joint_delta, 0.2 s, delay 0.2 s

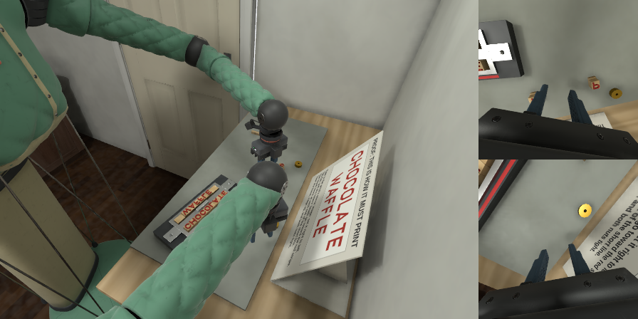R joints 60 40 -79 102 -114 86 -52, 740 -149 83, 0 0 -100, 92 38 0, 40. L joints 57 35 -74 97 63 -90 5, 764 110 82, -1 0 -100, 81 59 -1, 40. Torso joints 869. Base. Camera 698 -542 709, -3 74 -67, 100 5 1

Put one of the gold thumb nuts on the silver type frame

R516410492414496502477500 L500487557371491502705500 T503
